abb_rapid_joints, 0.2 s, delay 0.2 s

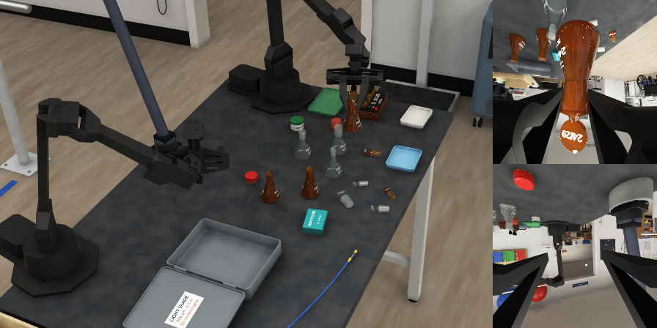R joints 46 12 118 -93 -68 51, 207 -51 158, -48 83 -27, -86 -51 -2, 66. L joints 8 -3 121 74 47 -102, 446 268 192, 40 -77 -49, 89 46 1, 24. Camera 1283 -1150 1204, -53 62 -58, 79 61 -7
T_ROB_R: MoveAbsJ [45.5,12.2,118.3,-92.7,-68.2,51.0], vmax, fine, tool0;
T_ROB_R: g_MoveTo 66.0;
T_ROB_L: MoveAbsJ [8.2,-3.3,121.0,74.4,47.4,-102.4], vmax, fine, tool0;
T_ROB_L: g_MoveTo 23.9;

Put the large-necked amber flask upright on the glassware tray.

T_ROB_R: g_MoveTo 65.9;
T_ROB_L: MoveAbsJ [0.3,5.0,113.4,74.4,46.1,-101.4], vmax, fine, tool0;
T_ROB_L: g_MoveTo 13.9;
